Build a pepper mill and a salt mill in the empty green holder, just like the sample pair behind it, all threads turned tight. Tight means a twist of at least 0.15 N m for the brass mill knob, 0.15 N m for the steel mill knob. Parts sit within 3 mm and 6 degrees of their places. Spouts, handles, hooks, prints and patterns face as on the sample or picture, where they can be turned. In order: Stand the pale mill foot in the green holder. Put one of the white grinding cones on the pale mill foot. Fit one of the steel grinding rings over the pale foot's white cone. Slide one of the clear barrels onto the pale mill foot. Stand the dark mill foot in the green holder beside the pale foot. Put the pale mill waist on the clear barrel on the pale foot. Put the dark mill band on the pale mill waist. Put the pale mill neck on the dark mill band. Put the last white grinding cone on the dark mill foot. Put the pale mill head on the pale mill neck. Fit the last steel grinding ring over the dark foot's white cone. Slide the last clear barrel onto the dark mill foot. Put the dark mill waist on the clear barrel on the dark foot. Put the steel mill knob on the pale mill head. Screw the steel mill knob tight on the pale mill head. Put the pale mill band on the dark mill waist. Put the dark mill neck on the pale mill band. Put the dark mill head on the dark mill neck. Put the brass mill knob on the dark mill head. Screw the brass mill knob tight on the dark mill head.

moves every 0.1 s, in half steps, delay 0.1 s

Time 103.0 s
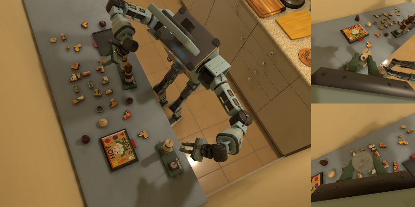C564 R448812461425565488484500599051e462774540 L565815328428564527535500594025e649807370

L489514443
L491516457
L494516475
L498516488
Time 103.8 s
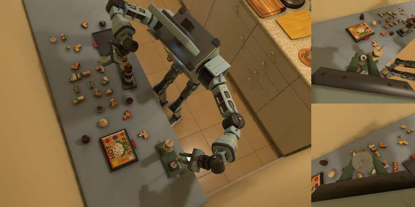C564 R448813461425565488484500599051e462774540 L563822319428564527535500594025e640808367

L500516500
L500510500
hold
hold
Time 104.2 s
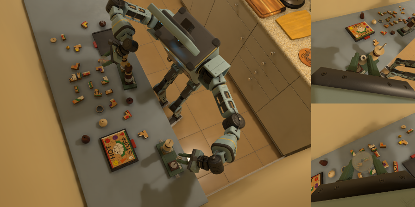C564 R448813461425565488484500599051e462774540 L563824318428564527535500594025e641808367

L500524500
L500552500
L500572500
L500580500e513514504
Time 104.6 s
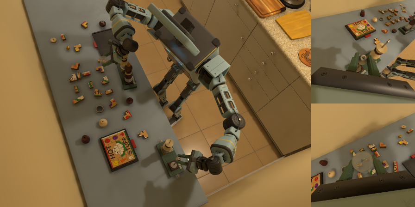C564 R448813461425565488484500599051e462774540 L563833319428564527535500594025e643811367

L500586500
R500500500 L502584500
L500586500
L500584498
